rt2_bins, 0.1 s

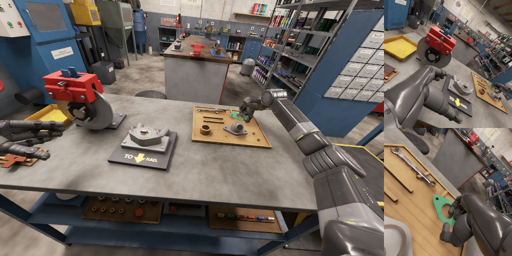R 626 -605 18, 6 -2 -100, 97 -25 6, 13, tips 18 27 106, 17 67 108, 6 43 74, -10 40 66, -21 39 59. L 533 134 184, -4 -93 -37, -100 1 9, 96, tips 15 12 123, 21 -106 124, 4 -106 125, -13 -107 122, -28 -104 102. Base. Head -26 28. Camera 186 -41 438, 68 -38 -62, -42 -90 9

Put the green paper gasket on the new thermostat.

0 128 128 126 128 128 128 222 128 128 128 128 128 128 128 128 128 128 128 128 128 128 128 128 128 128 128 128 128 0 128 128 128 128 128 128 128 128 128 128 128 128 128 128 128 128 128 128 128 128
